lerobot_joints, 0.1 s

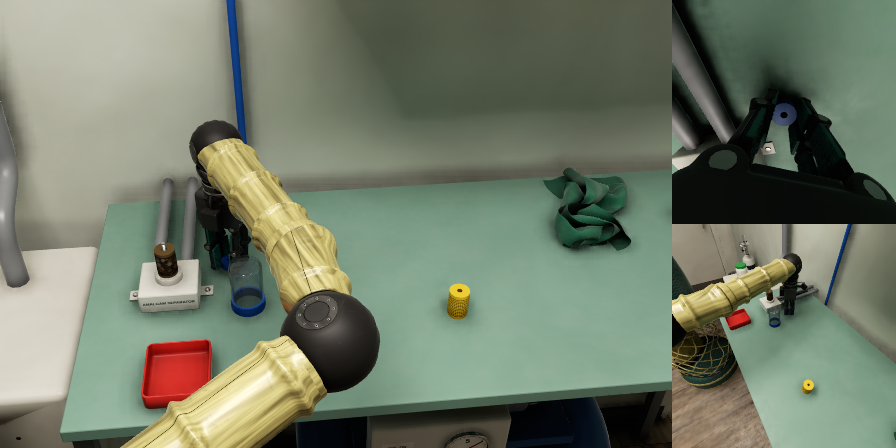R joints 108 28 78 88 -74 -88 -130, 810 -44 925, -1 -1 -100, 13 -99 1, 26. Torso joints 484. Camera -5 -762 1824, 68 41 -61, 52 -86 0
{"j1.pos": 107.7, "j2.pos": 27.6, "j3.pos": 78.2, "j4.pos": 87.6, "j5.pos": -74.3, "j6.pos": -88.0, "j7.pos": -129.6, "grip.pos": 23, "t1.pos": 483.5}

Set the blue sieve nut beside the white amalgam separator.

{"j1.pos": 107.4, "j2.pos": 27.6, "j3.pos": 77.8, "j4.pos": 87.8, "j5.pos": -74.5, "j6.pos": -87.3, "j7.pos": -129.5, "grip.pos": 0, "t1.pos": 483.5}
